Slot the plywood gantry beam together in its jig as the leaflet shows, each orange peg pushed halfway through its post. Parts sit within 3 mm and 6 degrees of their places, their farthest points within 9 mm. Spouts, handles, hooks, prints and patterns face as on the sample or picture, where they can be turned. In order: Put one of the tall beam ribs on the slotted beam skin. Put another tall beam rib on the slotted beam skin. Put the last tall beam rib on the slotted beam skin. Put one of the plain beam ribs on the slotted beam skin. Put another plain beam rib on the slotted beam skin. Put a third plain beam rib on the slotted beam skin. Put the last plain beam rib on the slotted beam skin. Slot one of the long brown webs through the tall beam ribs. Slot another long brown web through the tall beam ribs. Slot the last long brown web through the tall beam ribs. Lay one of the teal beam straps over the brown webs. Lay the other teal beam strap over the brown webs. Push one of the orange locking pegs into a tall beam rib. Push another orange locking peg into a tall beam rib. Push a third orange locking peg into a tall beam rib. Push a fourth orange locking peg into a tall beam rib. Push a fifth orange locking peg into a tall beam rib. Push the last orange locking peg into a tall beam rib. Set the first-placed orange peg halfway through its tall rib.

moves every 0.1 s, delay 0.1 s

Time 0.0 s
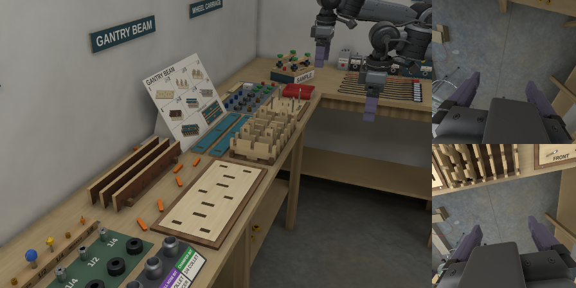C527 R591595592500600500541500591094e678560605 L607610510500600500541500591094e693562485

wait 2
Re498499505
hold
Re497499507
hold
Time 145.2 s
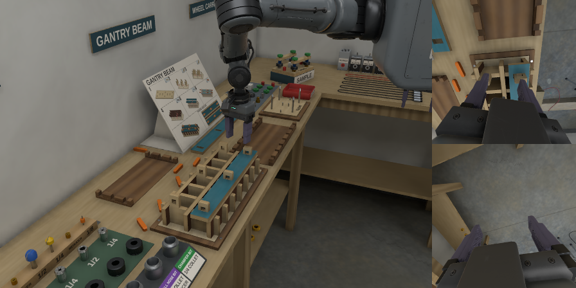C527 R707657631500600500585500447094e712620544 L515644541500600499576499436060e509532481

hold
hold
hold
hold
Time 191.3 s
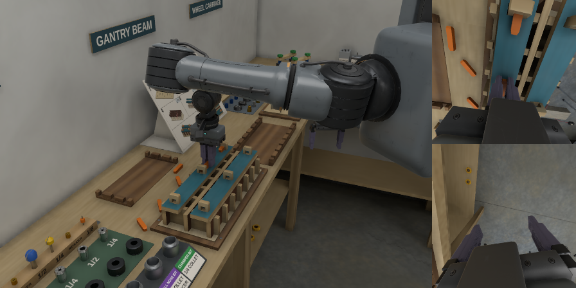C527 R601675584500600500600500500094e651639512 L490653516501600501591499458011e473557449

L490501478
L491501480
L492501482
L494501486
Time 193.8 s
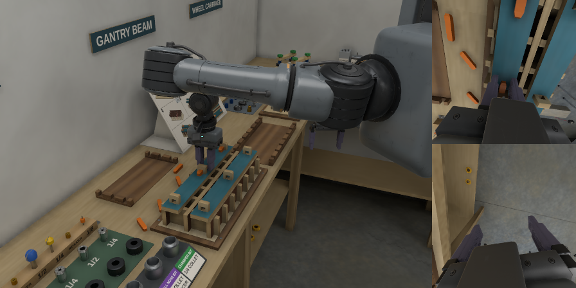C527 R600676583500600500600500500094e651639512 L488651511500600500591500458025e472556445

L489474507500498500500e503478502
L483483511500487500500e503484504
L478496515500475500500
L471507519500468500500
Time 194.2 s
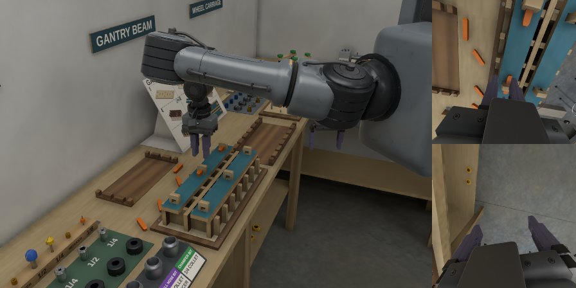C527 R600676583500600500600500500094e651639512 L484643514500600500594500466025e472550446

L466514522500466501500
L469518521500468501500
L476521517501472500500
L482528511501483500500
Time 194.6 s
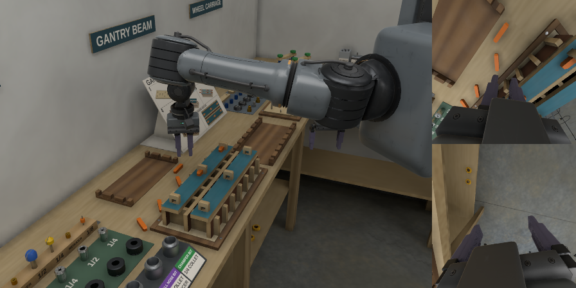C527 R600676583500600500600500500094e651639512 L469649524500600500598500520025e475556456

L487533507
L493527504
L498518502
L499509501500500501500
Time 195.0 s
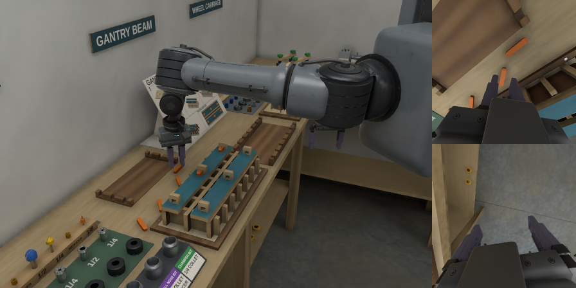C527 R601676583500600500600500500094e651639512 L464661527500600500596500529025e477563460

L500504500
hold
hold
hold
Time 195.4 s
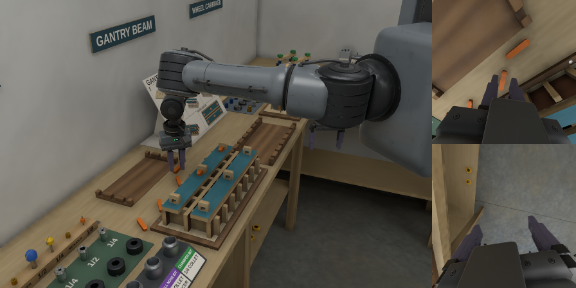C527 R600676583500600500600500500094e651639512 L464663527500600500596500529025e477563461

L500504500
L500509500
L501517500
L501521500
L500518500
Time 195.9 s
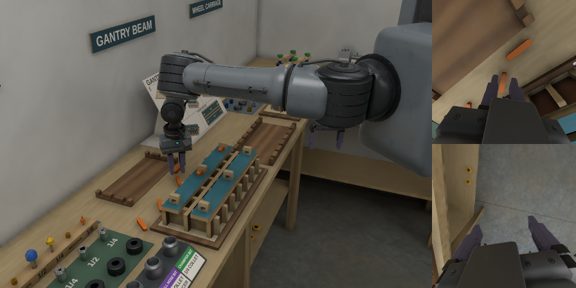C527 R600676583500600500600500500094e651639512 L464667527500600500596500529025e477566462

L500512500
hold
L500501500500500499500
L500500500500500499475
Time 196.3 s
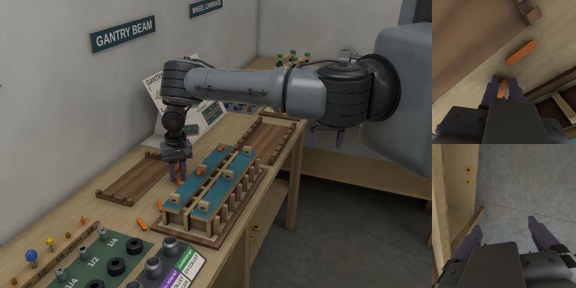C527 R600676583500600500600500500094e651639512 L464673527500600500596500529025e478569463

hold
hold
hold
hold
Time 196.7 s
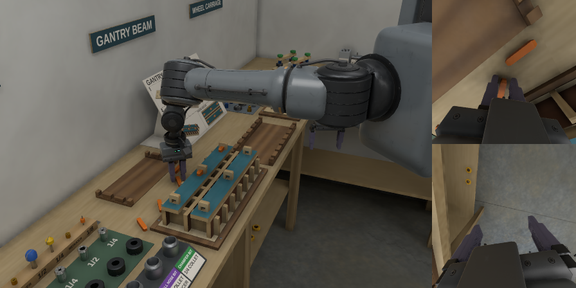C527 R600676583500600500600500500094e651639512 L465673527501600500596499529024e478569463

hold
hold
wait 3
L500492500
L501482500
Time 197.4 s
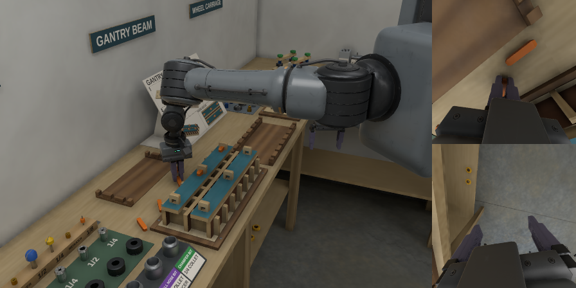C527 R600676583500600500600500500094e651639512 L464673527501600500596500529011e478569463

L506468498
L513457495500500500500e491476484
L526454491e492474481
L538459487500501500500e494473481
